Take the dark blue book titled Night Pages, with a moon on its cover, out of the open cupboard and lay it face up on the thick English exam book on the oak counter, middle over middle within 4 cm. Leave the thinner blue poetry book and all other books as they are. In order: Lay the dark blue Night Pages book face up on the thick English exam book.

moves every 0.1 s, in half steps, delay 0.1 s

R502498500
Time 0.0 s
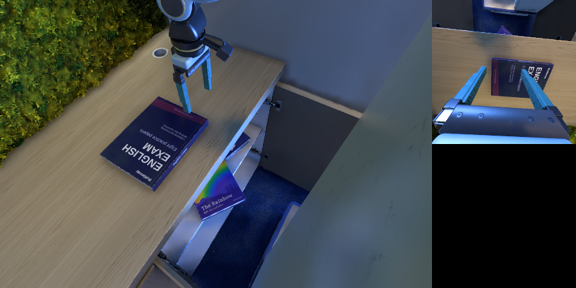C557 R486620362500600500446500416080e563517335

R524492501497506506500
R558480502496516516500
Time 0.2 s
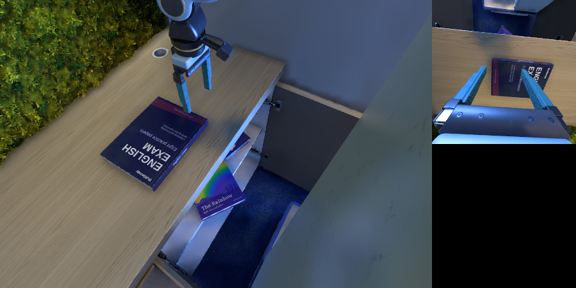C557 R488620362498600499445498417080e565516335

R580472505495524524500
R584476507493526525500
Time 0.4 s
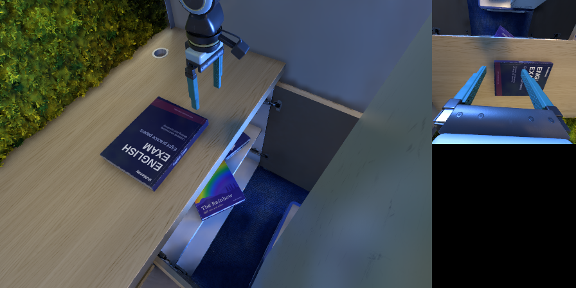C557 R494617362492600498440494420080e570513334

R581482511493526523500
R579484511493526523500
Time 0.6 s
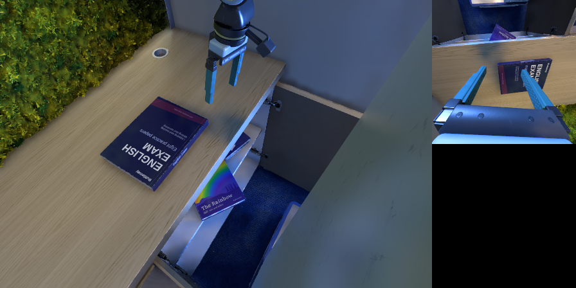C557 R505615364480598497432484429080e586505329

R575488512491524525500
R571494515491524525500
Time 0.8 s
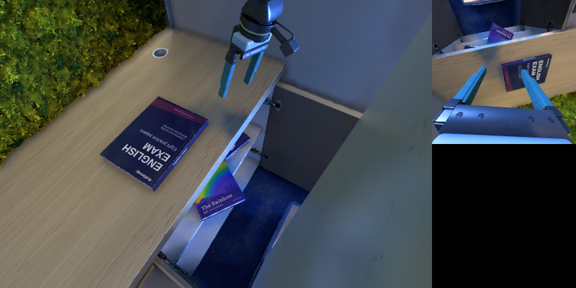C557 R511614364473596497428477434080e591504327

R566502521493524523500
R562508522493524523500
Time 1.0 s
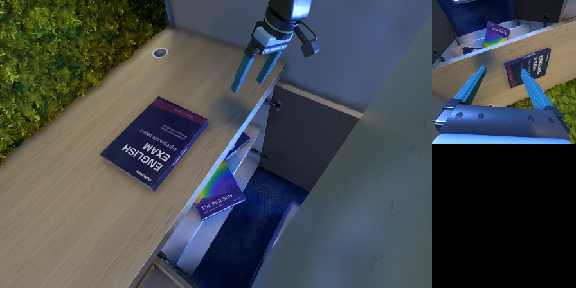C557 R519613366463593497425468442080e598502324

R557514528491524523500
R552520533491524525500
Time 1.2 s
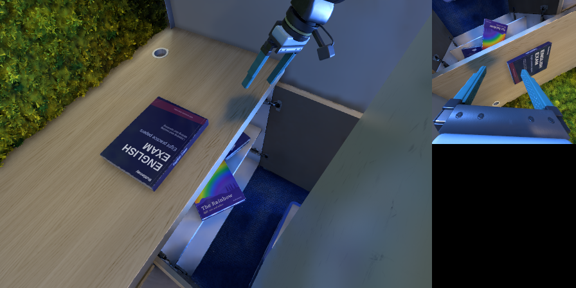C557 R525615369455589498423460450080e603501322

R546530536491524525500
R543536542493526523500
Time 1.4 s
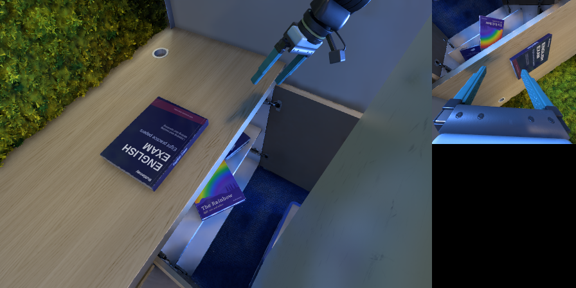C557 R531617373447585499423451458080e605500322

R540544546493526523500
R538550549493526523500
